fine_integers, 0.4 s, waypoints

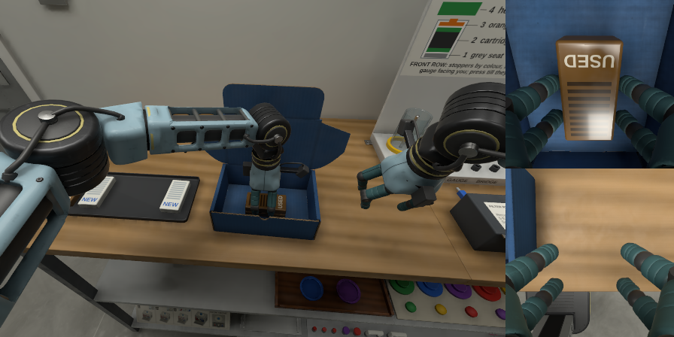R 445 -226 991, 31 0 -95, 0 -100 0, 53, tips 18 -35 131, 19 35 131, -19 34 131, -19 -34 131. L 506 2 878, 0 0 -100, -100 4 0, 49, tips 18 32 131, 19 -33 131, -19 -33 131, -19 32 131. Base. Camera 136 4 1351, 71 5 -70, 7 -100 0
44487,-22555,99148,-30989,-26,-4948,5328,1847,-3464,13065,1857,3483,13093,-1857,3405,13112,-1857,-3406,13115,50574,238,87834,21771,-22635,23,4851,1836,3184,13054,1857,-3287,13099,-1857,-3266,13100,-1857,3206,13076,0,0,0

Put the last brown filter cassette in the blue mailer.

44497,-22564,99140,-31000,-29,-4953,5392,1847,-3438,13032,1857,3505,13097,-1857,3438,13116,-1857,-3443,13118,50588,235,90566,21769,-22632,14,5210,1836,3332,13050,1857,-3415,13098,-1857,-3395,13099,-1857,3347,13077,4,4,0
